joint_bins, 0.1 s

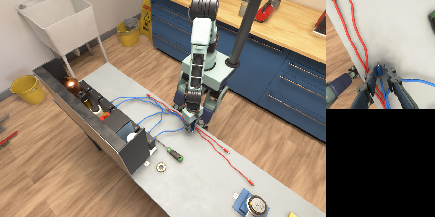R joints -18 32 9 132 -6 15 -49, 348 169 30, 1 7 -100, 98 -19 0, 23. Torso joints 430. Base. Camera 831 409 976, -42 -39 -82, -66 75 -2

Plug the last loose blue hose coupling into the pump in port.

128 128 128 127 129 129 129 42 128 128 128 128
